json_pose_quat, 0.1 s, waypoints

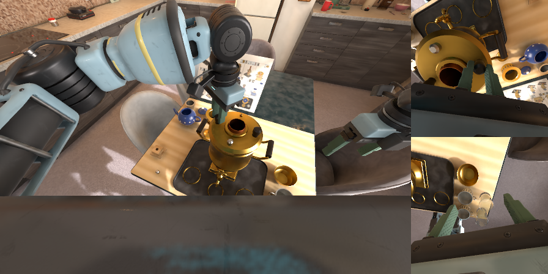R 331 -383 1053, 0 -1 -100, 0 -100 1, 88. L 438 -40 1076, 1 0 -100, 87 50 1, 22. Base. Head 0 54. Camera 145 0 1377, 58 0 -81, 0 -100 0
{"right": {"position": [0.331, -0.383, 1.053], "rotation": [0.003, 1.000, -0.001, -0.001], "gripper": 0.088}, "left": {"position": [0.438, -0.040, 1.076], "rotation": [0.003, 0.501, 0.865, 0.003], "gripper": 0.022}, "base": [0.000, 0.000, 0.000], "head": [-0.001, 0.950]}

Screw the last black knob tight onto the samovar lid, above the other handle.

{"right": {"rotation": [0.002, 1.000, 0.000, -0.001]}, "left": {"position": [0.439, -0.040, 1.076], "gripper": 0.031}, "head": [0.001, 0.944]}
